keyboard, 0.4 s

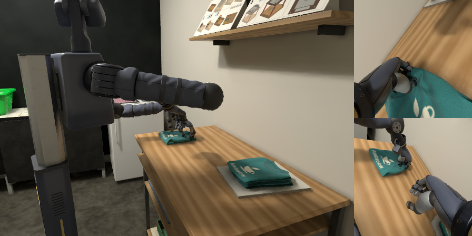R -14 347 1100, 1 100 1, 62 -2 78, 24, tips 15 27 124, 21 67 125, 4 66 125, -13 67 121, -28 69 109. L 55 481 1324, 4 100 -1, -99 4 14, 9, tips 17 -44 119, 21 -65 124, 4 -72 124, -12 -72 122, -28 -73 109. Base. Camera 1300, 0 26 97, 100 1 0

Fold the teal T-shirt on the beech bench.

R> x1 L> a1 r1 w1 z13 thumb -1 6 2 index 0 -2 1 ring 0 3 0 little 0 2 0
